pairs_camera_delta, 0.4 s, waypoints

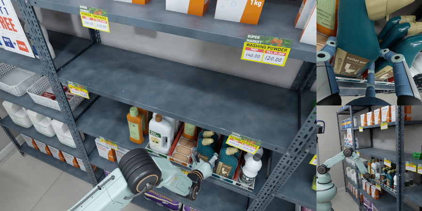R 256 253 1121, 55 -36 75, 82 39 -41, 74, tips 0 -84 144, 21 15 149, -17 17 149. Base. Camera 1071, 0 -72 -69

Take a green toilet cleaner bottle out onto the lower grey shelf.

position x=-1 y=-3 z=-3 rotation rx=+0.0 ry=+0.4 rz=-0.2 grip=-15 thumb thumb_x=+0 thumb_y=+25 thumb_z=+6 index index_x=-7 index_y=-21 index_z=-7 middle middle_x=-5 middle_y=-17 middle_z=-6 | base forward=+0 left=+0 turn_left=+0.0
